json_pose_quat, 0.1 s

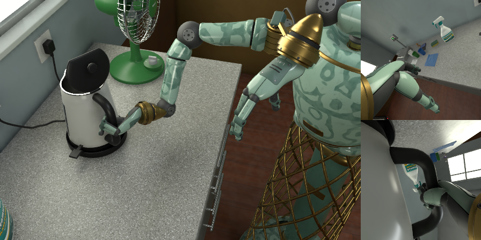R 534 -382 161, 68 -62 40, 71 69 -15, 0, tips 33 69 72, 16 30 61, 7 26 60. L 403 17 373, 0 0 -100, -100 0 0, 81, tips 13 10 103, 18 -89 104, 3 -89 105. Camera 771 279 789, -44 -57 -69, -78 62 -1
{"right": {"position": [0.534, -0.382, 0.161], "rotation": [0.752, 0.155, 0.526, -0.366], "gripper": 0.000, "thumb": [0.033, 0.069, 0.072], "index": [0.016, 0.030, 0.061], "middle": [0.007, 0.026, 0.060]}, "left": {"position": [0.403, 0.017, 0.373], "rotation": [0.000, -0.707, 0.707, 0.002], "gripper": 0.081, "thumb": [0.013, 0.010, 0.103], "index": [0.018, -0.089, 0.104], "middle": [0.003, -0.089, 0.105]}}

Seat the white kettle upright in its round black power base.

{"right": {"position": [0.534, -0.382, 0.163], "rotation": [0.752, 0.144, 0.525, -0.372], "thumb": [0.032, 0.069, 0.071], "index": [0.016, 0.030, 0.056], "middle": [0.005, 0.031, 0.057]}, "left": {"position": [0.402, 0.018, 0.373], "rotation": [0.000, -0.707, 0.707, 0.001]}}
